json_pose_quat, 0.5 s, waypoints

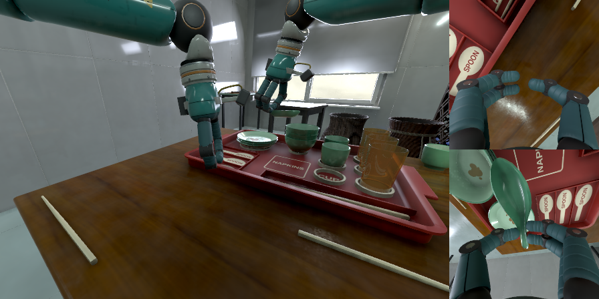R 698 -128 885, 20 18 -96, -70 71 -1, 9, tips 0 -16 129, 12 11 130, -12 11 130. L 481 20 812, -13 -15 -98, -99 1 13, 12, tips 0 15 129, 12 -15 131, -12 -14 130. Base. Head 0 21. Camera 189 0 955, 94 0 -35, 0 -100 0
{"right": {"position": [0.698, -0.128, 0.885], "rotation": [0.127, -0.376, 0.917, 0.048], "gripper": 0.009, "thumb": [0.000, -0.016, 0.129], "index": [0.012, 0.011, 0.130], "middle": [-0.012, 0.011, 0.130]}, "left": {"position": [0.481, 0.020, 0.812], "rotation": [0.100, 0.704, -0.704, 0.004], "gripper": 0.012, "thumb": [0.000, 0.015, 0.129], "index": [0.012, -0.015, 0.131], "middle": [-0.012, -0.014, 0.130]}, "base": [0.000, 0.000, 0.000], "head": [-0.001, 0.359]}

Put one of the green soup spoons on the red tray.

{"right": {"position": [0.698, -0.129, 0.885], "rotation": [0.127, -0.375, 0.917, 0.049], "gripper": 0.000, "thumb": [0.000, -0.013, 0.128], "index": [0.012, 0.008, 0.129], "middle": [-0.012, 0.010, 0.130]}, "left": {"position": [0.482, 0.019, 0.812], "rotation": [0.100, 0.704, -0.704, 0.003], "gripper": 0.013, "thumb": [0.000, 0.015, 0.130]}, "base": [-0.005, -0.018, 0.168], "head": [-0.015, 0.359]}
